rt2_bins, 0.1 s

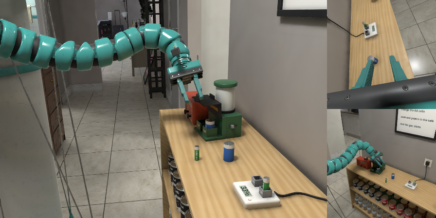R 561 283 195, 61 -39 -70, -68 -70 -21, 38. Camera 1092 -517 464, -61 74 -30, 78 63 -3

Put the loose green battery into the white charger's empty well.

0 129 125 126 118 126 140 168
